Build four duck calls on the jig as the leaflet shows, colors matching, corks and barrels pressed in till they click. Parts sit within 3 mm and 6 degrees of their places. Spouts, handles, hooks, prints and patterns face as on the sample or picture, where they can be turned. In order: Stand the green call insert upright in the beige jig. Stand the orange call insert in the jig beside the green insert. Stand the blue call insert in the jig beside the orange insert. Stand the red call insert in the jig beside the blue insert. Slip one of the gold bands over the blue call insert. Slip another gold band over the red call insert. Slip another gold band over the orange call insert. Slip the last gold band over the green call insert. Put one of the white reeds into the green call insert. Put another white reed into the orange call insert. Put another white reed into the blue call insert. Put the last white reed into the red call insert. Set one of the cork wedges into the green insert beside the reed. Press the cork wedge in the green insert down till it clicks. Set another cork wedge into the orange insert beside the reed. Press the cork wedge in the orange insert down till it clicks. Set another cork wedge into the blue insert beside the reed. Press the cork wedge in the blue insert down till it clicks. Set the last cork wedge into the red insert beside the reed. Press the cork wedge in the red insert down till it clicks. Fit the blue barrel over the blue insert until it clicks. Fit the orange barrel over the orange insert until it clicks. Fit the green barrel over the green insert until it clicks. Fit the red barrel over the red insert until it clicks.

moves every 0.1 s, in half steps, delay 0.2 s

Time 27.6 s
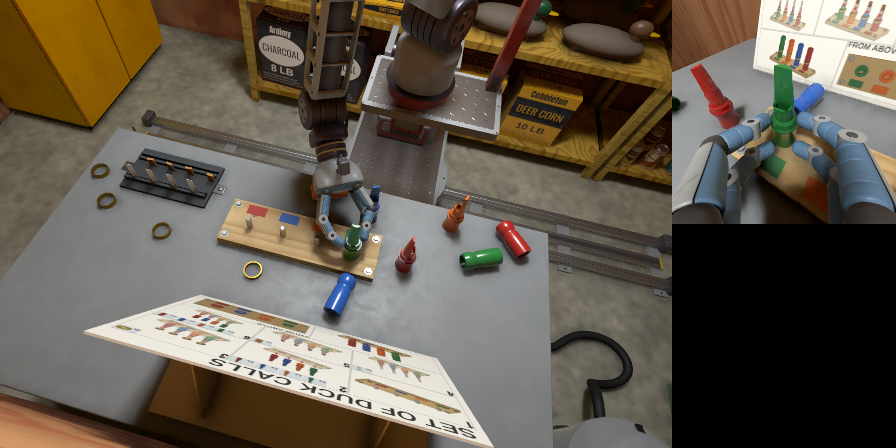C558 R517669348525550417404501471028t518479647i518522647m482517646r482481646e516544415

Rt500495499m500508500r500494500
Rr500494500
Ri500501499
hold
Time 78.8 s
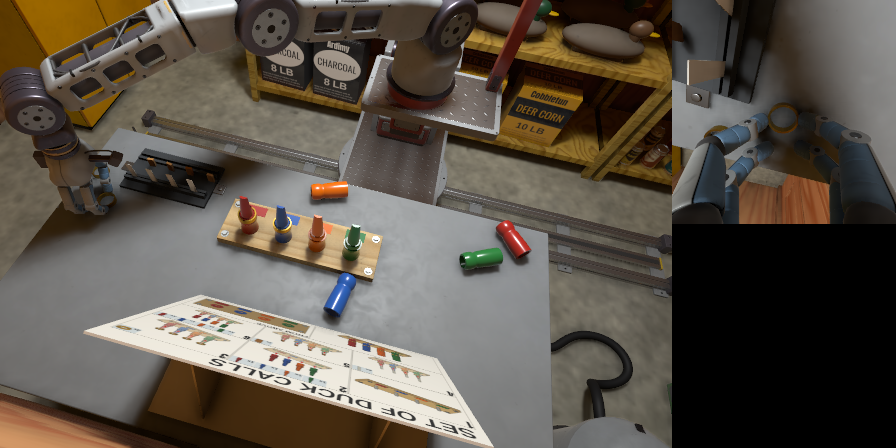C558 R388678370495600500511501401032t518476647i518523646m482518645r482480646e473600416

R501502499t500503500i500498500m500502501r500498501
R501488499i500499500m500502501
R506470497
R523438496t500502499m500501500r500499500
R546416491500502500500m500501500
R573412486500504500500
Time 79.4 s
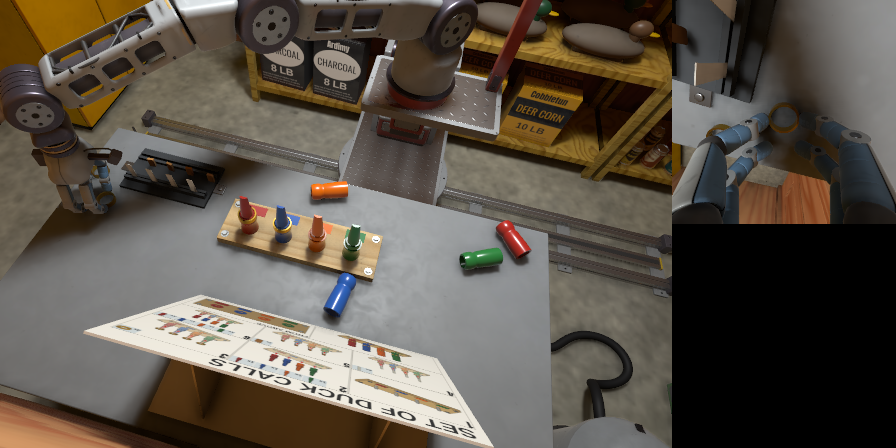C558 R389675370495600500511500401032t518477647i518524647m482520646r482478646e474598416

R595426480500504500500r500499500
R609438478500504500500m500501500
R613450477501506499500t500501500
R619462477501506499500
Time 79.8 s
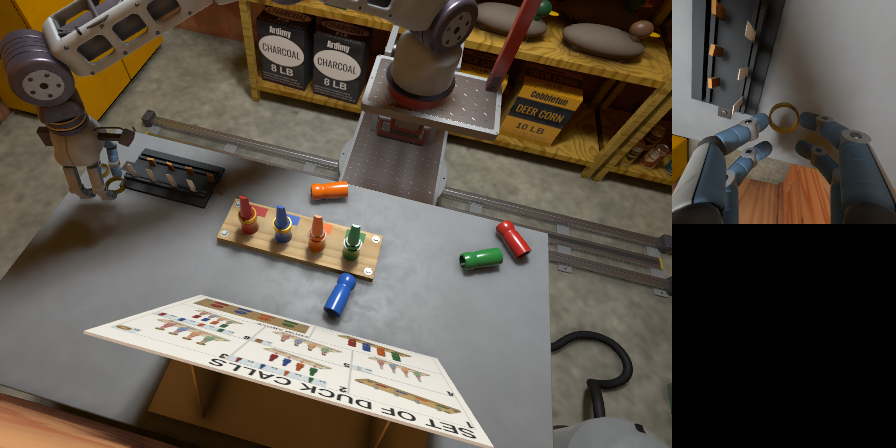C558 R403658367494600500509500400032t518477647i518525647m482521646r482478646e485574416

R620468476499506499500
R622472477499506499500
R620476476501506499500
R622480474501506499500
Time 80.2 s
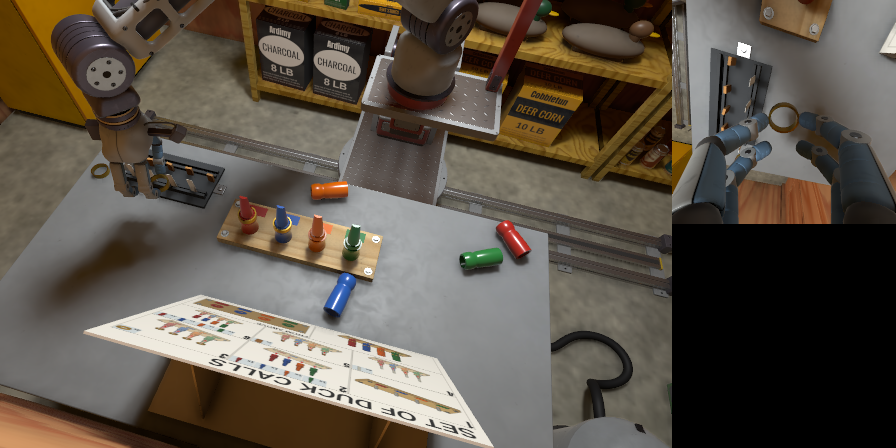C558 R428649362494600500505500400033t518476647i518525647m482522646r482477646e502554417

R623482476
R623482476499504499500
R623486476500506497500
R623488476501506499500
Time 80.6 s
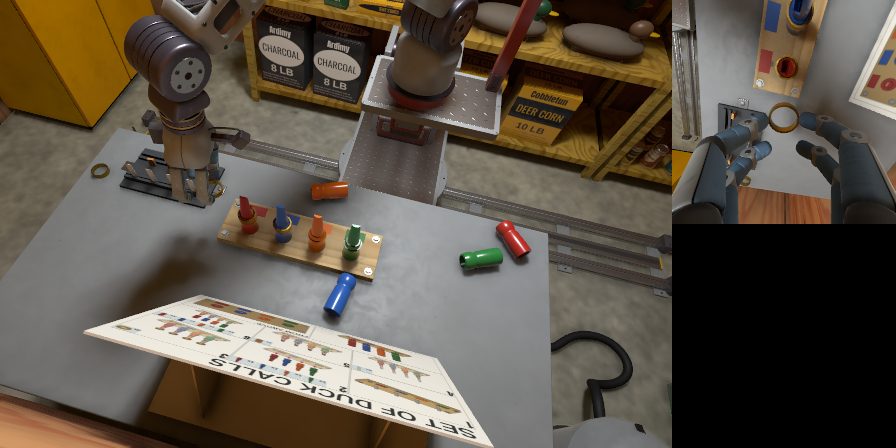C558 R454645356494600501501501400033t518476647i518525647m482522646r482477646e518542418

R620492476501506499500
R616498477499506499500
R605506479499506499500
R576514486
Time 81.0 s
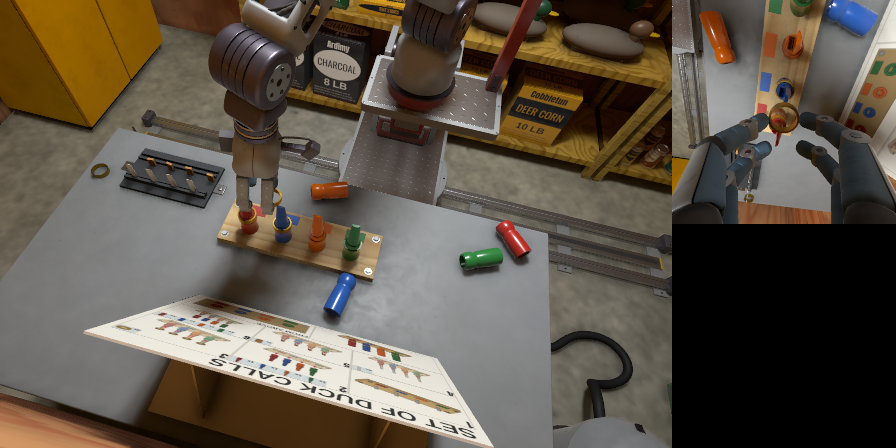C558 R480642351494600501496501400033t518476647i518525647m482522646r482477646e532535420

R543520491
R516514497
R504504499
hold
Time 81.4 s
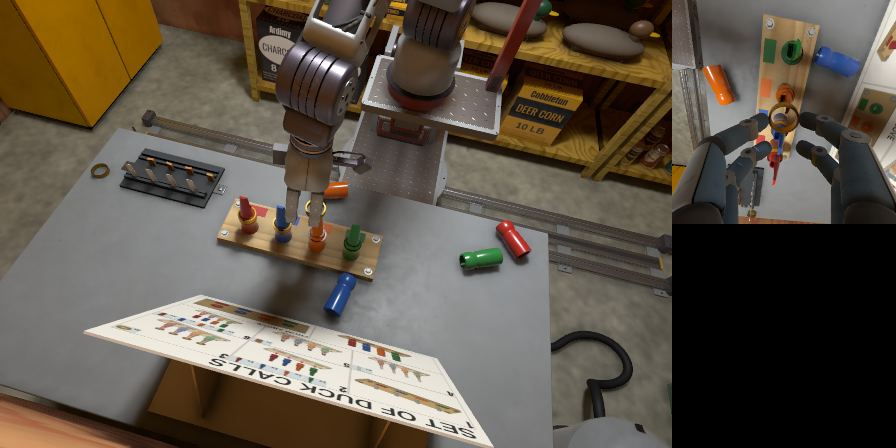C558 R496644348494600501494500400033t518476647i518525647m482522646r482477646e539533420

hold
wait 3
R499512499499500499500
R499526499497500500500
R499542499497500500500
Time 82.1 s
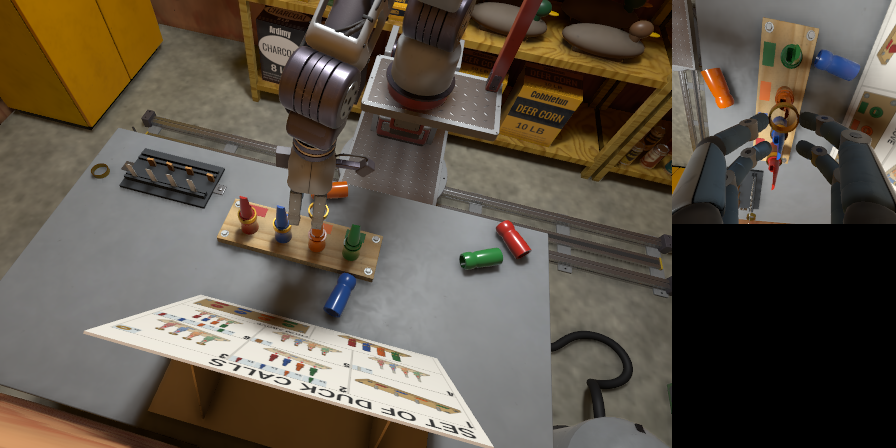C558 R497645348495600501494500400033t518476647i518525647m482522646r482477646e539533419

R500548500
R500552500
R500548500
R501536499
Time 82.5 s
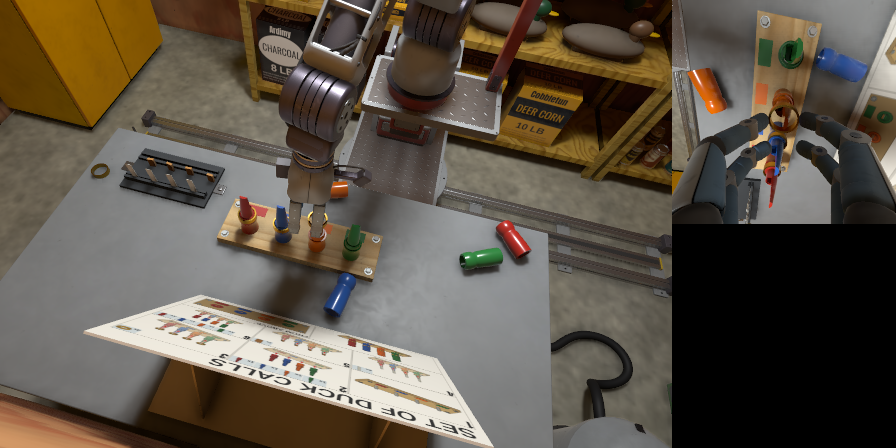C558 R497653347495600499494499400033t518476647i518525647m482522646r482477646e537535416

R500524500
R500518500
R500516500i500499500
Rt500501500
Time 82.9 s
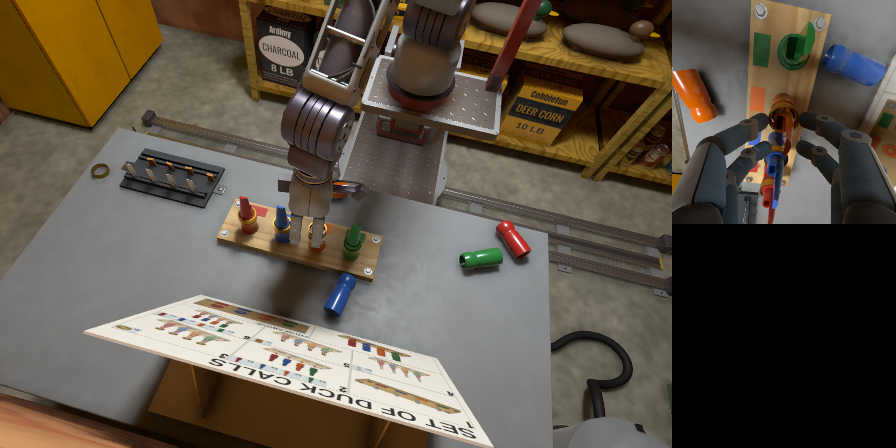C558 R497661347495600499494499400033t518476647i518525647m482522646r482477646e535538413

Rt500499500i500501500
R500500500m500501500r500499500
Rt500498500i500501500m500502500r500498500
Ri500502500m500502500r500498500
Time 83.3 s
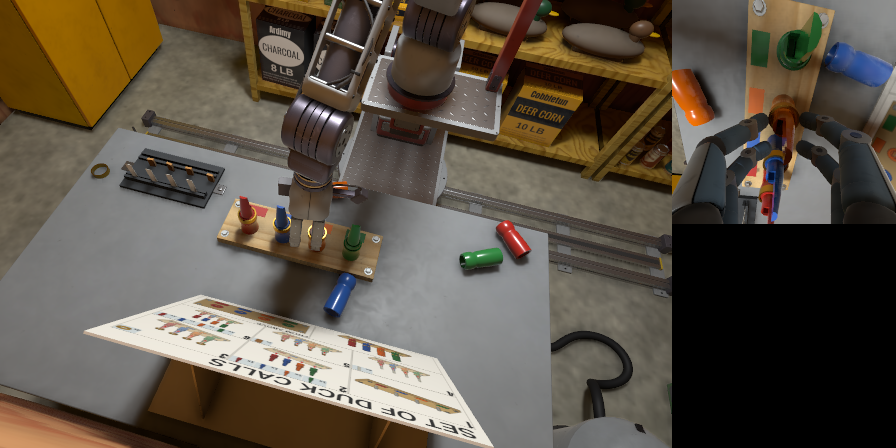C558 R497663347495600499494499400034t518475647i518525647m482522646r482477646e535538412

Rt500497500i500503500m500504500r500496500
Rt500496500i500504500m500506500r500495500
hold
hold
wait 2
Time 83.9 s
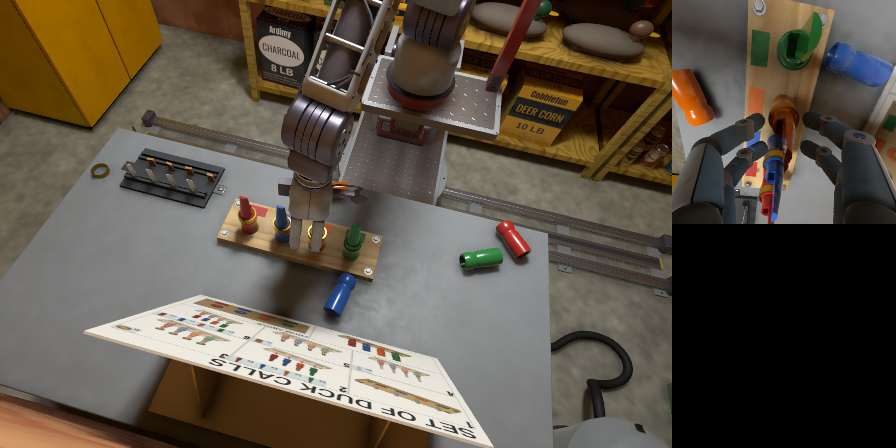C558 R497663347495600499494499400042t518471647i518529647m482528646r482472646e534538412

R500484500
R494464503
R475438509
R449424518
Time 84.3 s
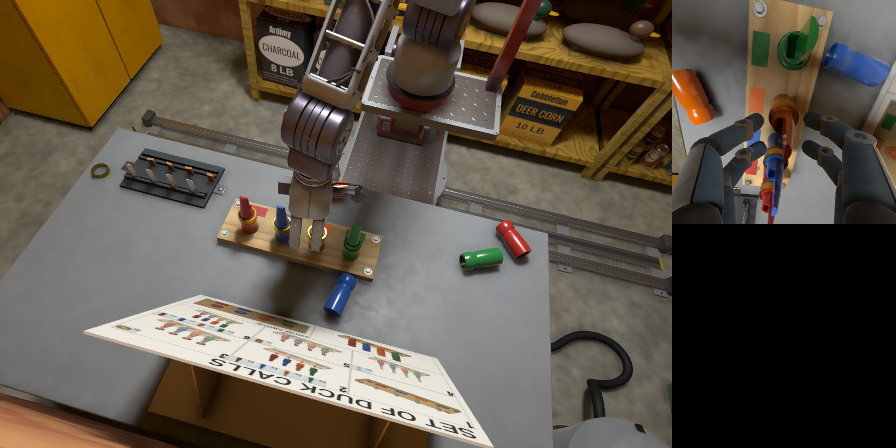C558 R497661347495600499494499400044t518470647i518530647m482529646r482471646e535538412

R419432529
R396454537
R383476540
R380490543501500501500
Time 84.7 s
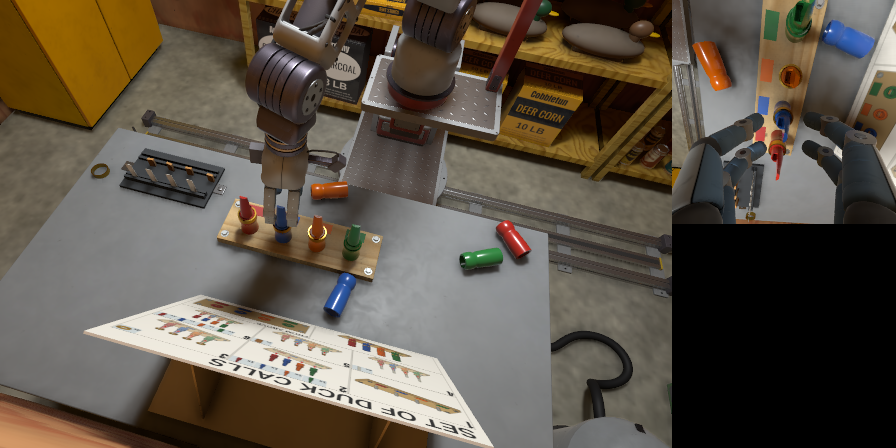C558 R484647352495600499494499400044t518470647i518530647m482529646r482471646e534534420

R379502544
R379508544
R379514541
R379516541501500501500
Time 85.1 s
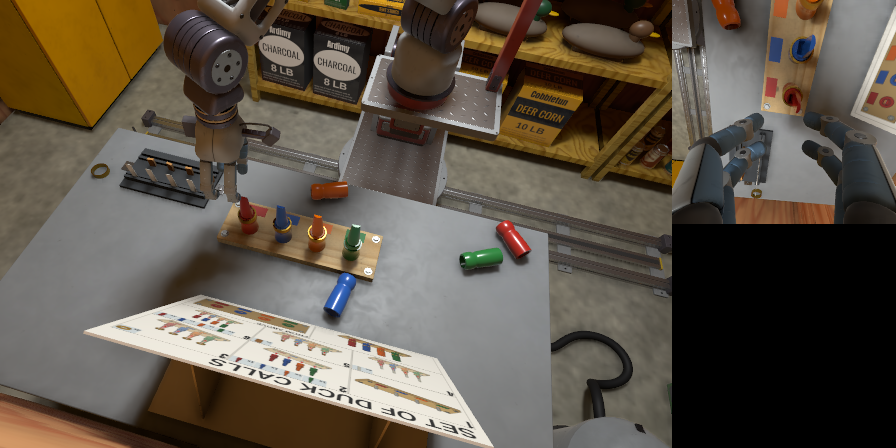C558 R458645361495600499494499400044t518470647i518530647m482529646r482471646e522538422

R380520543
R380522543
R381524541
R381526541
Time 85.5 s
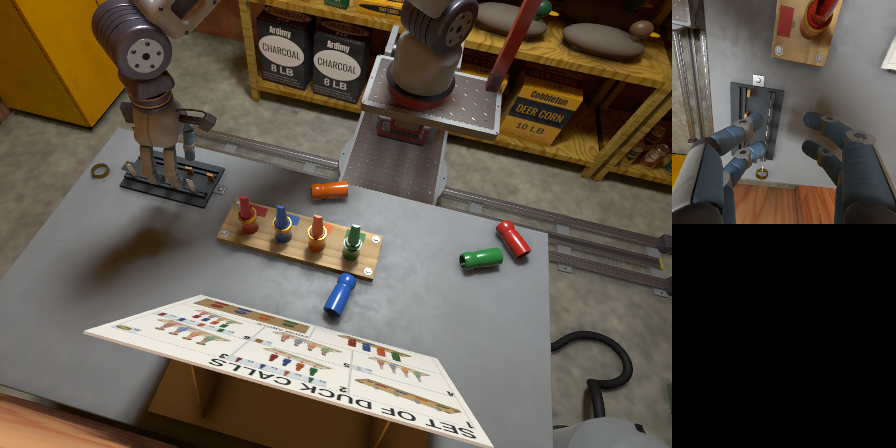C558 R433649370495600500494500400044t518470647i518530647m482529646r482471646e507546423

R383530543501500501500
R383532543
R384538542
R387544539
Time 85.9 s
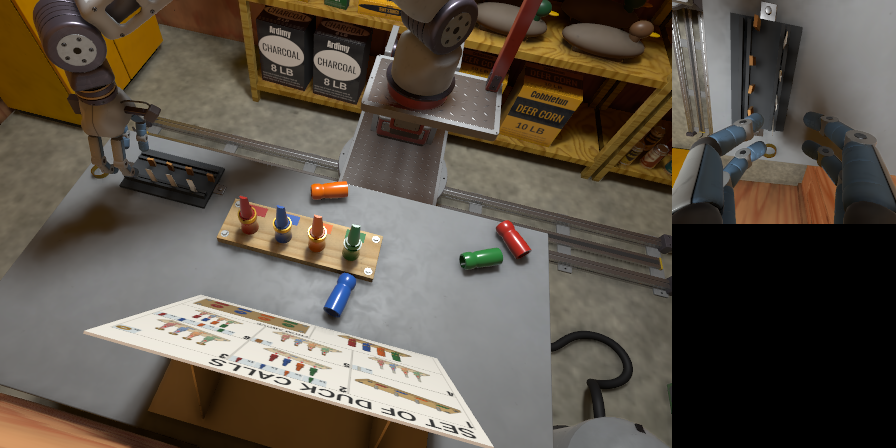C558 R408655380495600500494500400044t518470647i518530647m482529646r482471646e491560424

R397554535
R412560530
R442554519
R471540510
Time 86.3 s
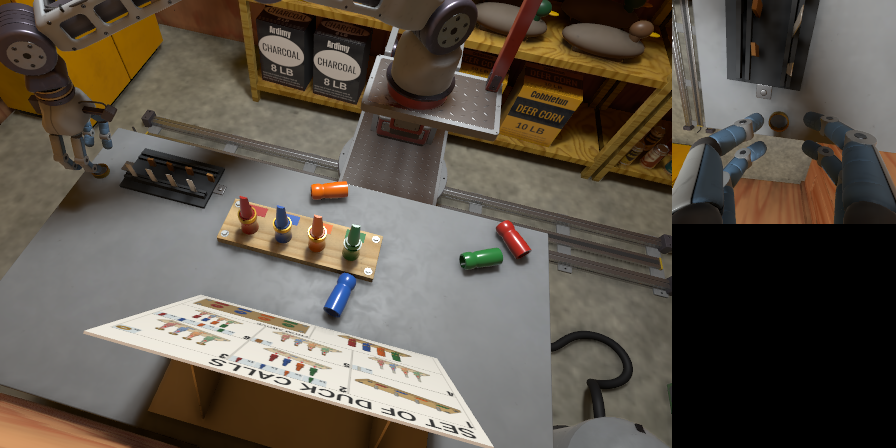C558 R385665388496600500494500400044t518470647i518530647m482529646r482471646e475582426

R490518501
R497508500
hold
hold
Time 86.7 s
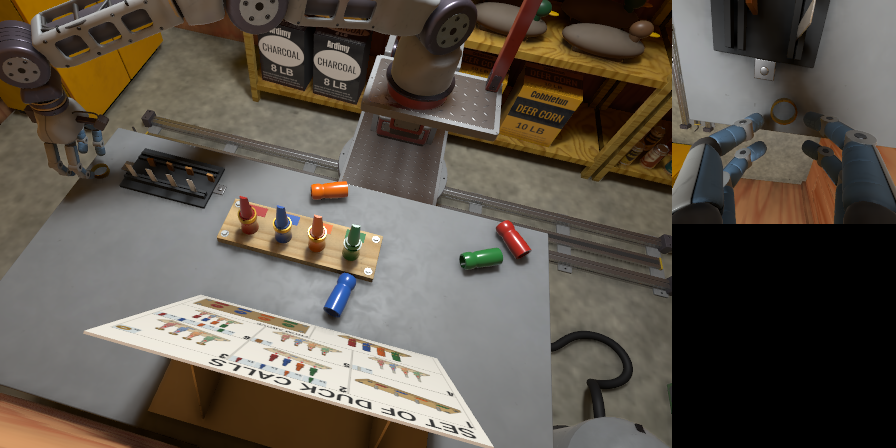C558 R379672390495600500494500400044t518470647i518530647m482529646r482471646e469597426

hold
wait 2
R500512500
R499524499
R499530499
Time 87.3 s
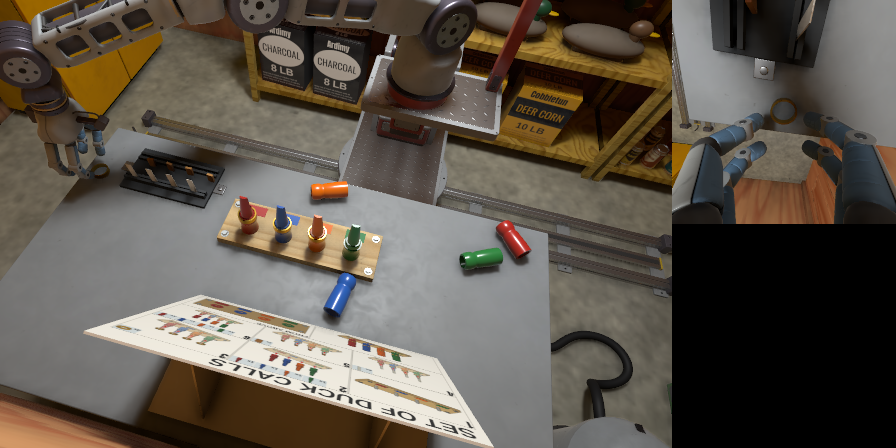C558 R379672390495600500494500400044t518470647i518530647m482529646r482471646e469596426

R500526500
R500516500
R500506500
Rt500505499i500496500m500497500r500503500
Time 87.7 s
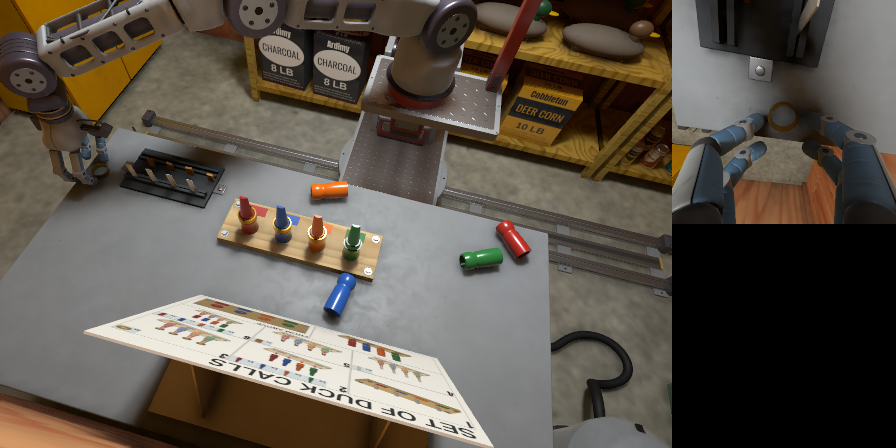C558 R379678390495600500494500400044t518470647i518530647m482529646r482471646e469599426

Ri500495500m500496500r500505500
Rt500506500m500496500
Ri500495500m500496500r500504500
Rt500501500i500497500m500498500
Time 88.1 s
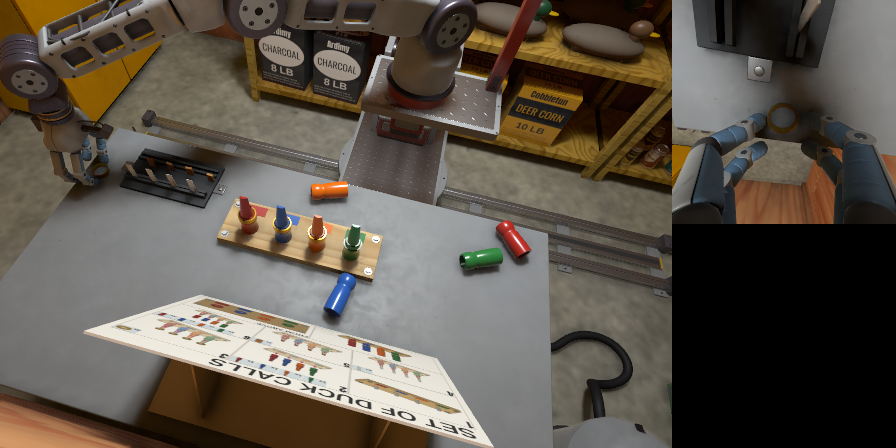C558 R379678389495600500494500400039t518474646i518529647m482527646r482473646e469599426

Rt500503499i500494499m500495499r500506499
Rt500504499i500494499m500495499
hold
hold
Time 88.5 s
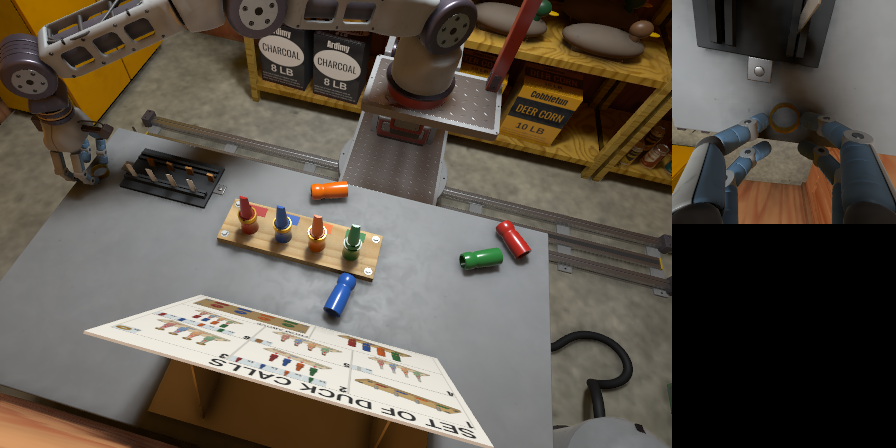C558 R379678390495600500494500400034t518477646i518526646m482523646r482477646e469599426

hold
R503488500
R509468498
R528436489t500502500i500497500m500501501r500499501
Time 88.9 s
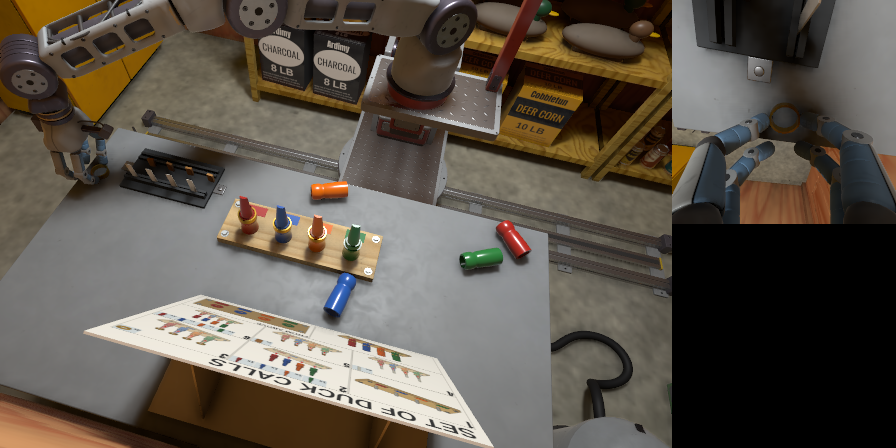C558 R379678390495600500494500400032t518478646i518525646m482519645r482481645e469599426

R551420482m500502501
R578418473t500501500r500498501
R598434469i500498499
R611446462m500501500r500499500
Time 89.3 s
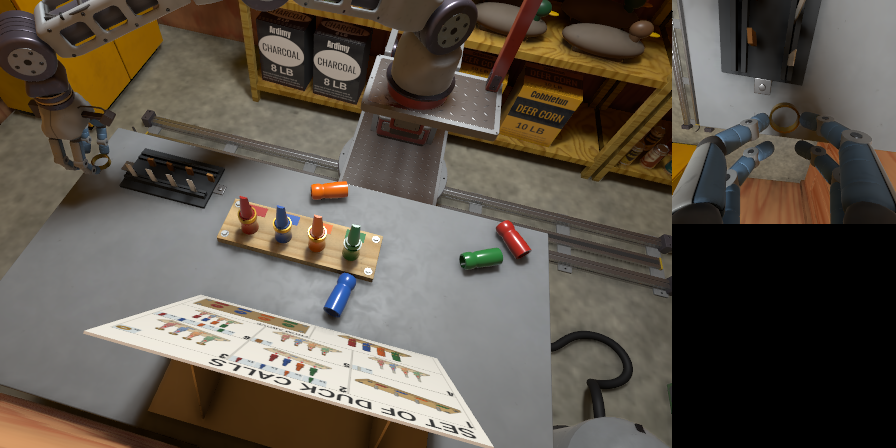C558 R387664387494600500494500400032t518477647i518525647m482520646r482480646e473586426

R614454463
R617464460m500501500
R619468459r500499500
R619474459
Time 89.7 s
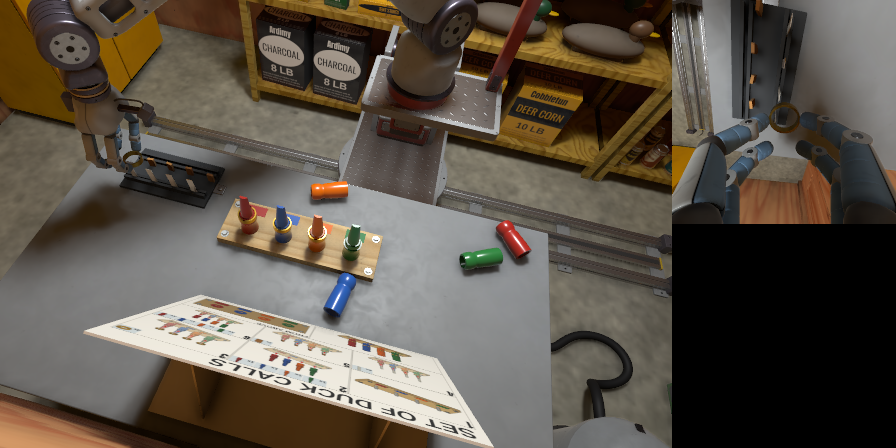C558 R410653379494600500494500400033t518477647i518525646m482521646r482479646e489561424

R620476460
R620480460
R619482459
R619486459
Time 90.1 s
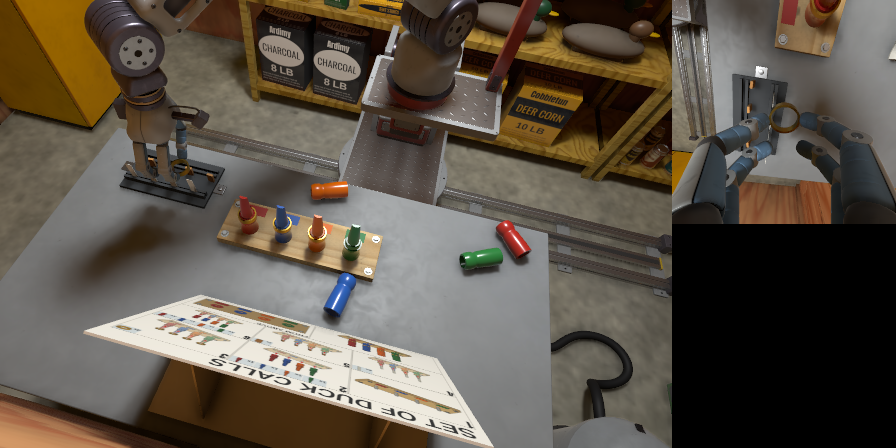C558 R436648370494600500494500400033t518477647i518525646m482522646r482478647e506547423

R621486459
R621486459
R620486457
R619488459
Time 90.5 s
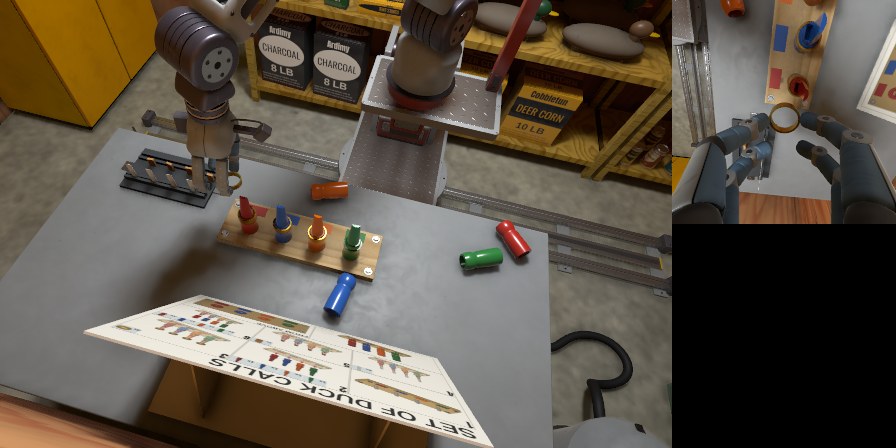C558 R461644361494600501494500400033t518477647i518525646m482522646r482478647e521538422

R621490459
R621494459
R619496459i500499500
R614502460
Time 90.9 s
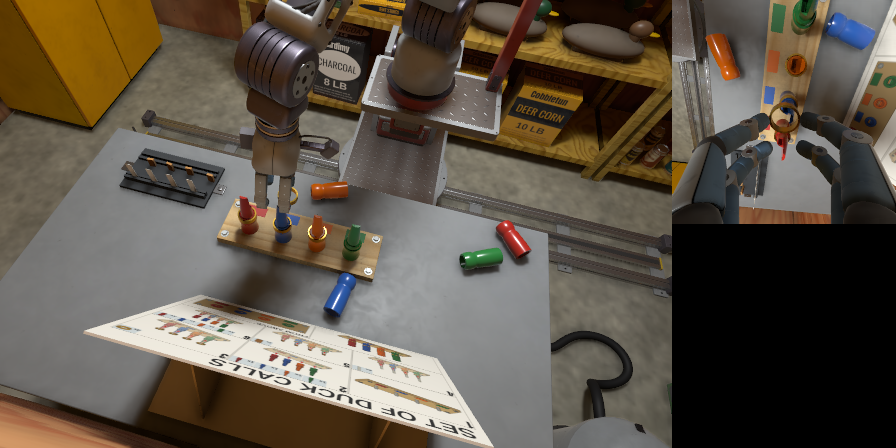C558 R487642352494600501494500400033t518477647i518525646m482522646r482478647e534533422

R604506463
R575516476499500499500i500498500
R542520487
R516514494
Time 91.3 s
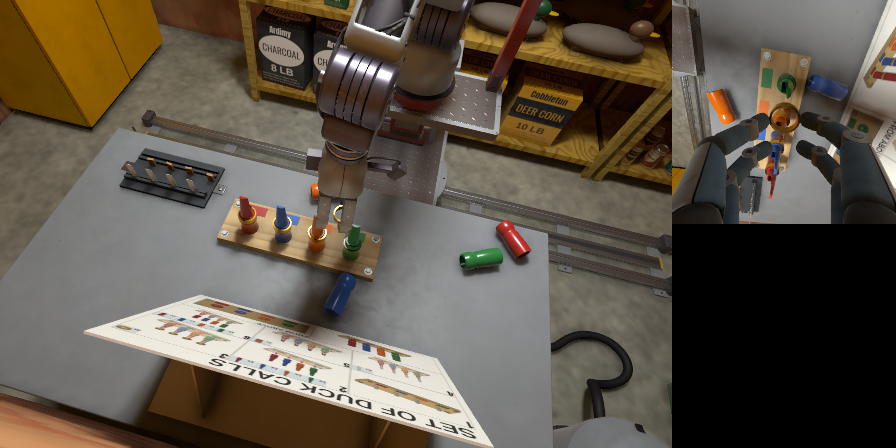C558 R510643344494600501494500400033t518477647i518526647m482522646r482478647e544531420

R506504497
hold
R500500500
hold
